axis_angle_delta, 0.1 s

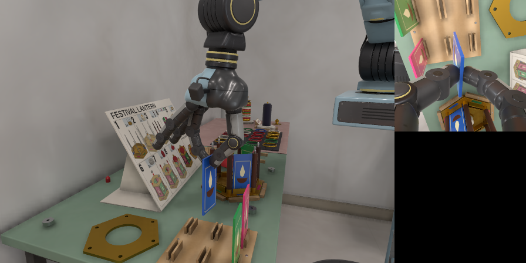R 349 597 196, 11 1 -99, 99 6 11, 0, tips 0 -12 175, 30 114 165, 0 10 177, -30 114 165. Camera 88 1027 357, 55 -81 -21, -82 -57 0

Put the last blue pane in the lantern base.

position: 2.3 -5.8 3.2; rotation: -0.06 0.03 -1.00 8.5; thumb: 0.0 1.2 -0.5; index: 0.0 -0.8 0.5; middle: 0.0 -1.8 -0.9; ring: 0.0 -0.8 0.5
